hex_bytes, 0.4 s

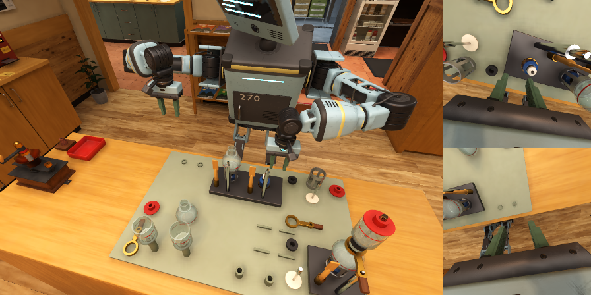R -204 460 701, 0 100 -1, -97 1 23, 47. L 208 611 551, -1 100 -1, -98 -1 19, 38. Base. Camera 750, -1 68 73, 100 1 0

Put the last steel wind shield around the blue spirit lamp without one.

8008008008008008009377063C87D07FB7F564951D800800800
